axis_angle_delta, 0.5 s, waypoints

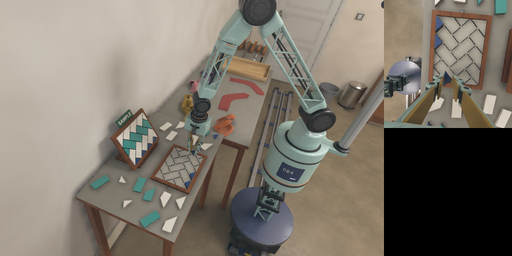R 261 -552 84, -2 -1 -100, -5 -100 2, 27. Base. Camera 1214 -274 1084, -73 -23 -65, -38 92 10

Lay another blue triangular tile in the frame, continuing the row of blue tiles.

position: 6.1 4.6 -2.6; rotation: 0.31 -0.33 0.89 3.2; gripper: 2.1
base: 0.0 0.0 0.0
